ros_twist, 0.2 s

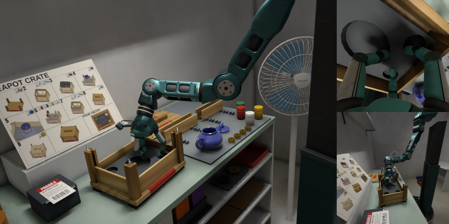R 392 346 67, 1 0 -100, 35 -94 0, 46, tips 0 -19 151, 31 18 152, -34 19 152. Base. Camera -505 752 619, 81 -46 -37, -53 -84 -11

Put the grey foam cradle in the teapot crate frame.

twist: {linear: {x: 0.000, y: -0.001, z: -0.039}, angular: {x: 0.00, y: 0.00, z: 0.00}}
gripper: {position: 0.031}
thumb: {thumb_x: 0.000, thumb_y: 0.000, thumb_z: 0.000}
index: {index_x: 0.000, index_y: 0.000, index_z: 0.000}
middle: {middle_x: 0.000, middle_y: 0.000, middle_z: 0.000}
cmd_vel: {linear: {x: 0.000, y: 0.000}, angular: {z: 0.00}}
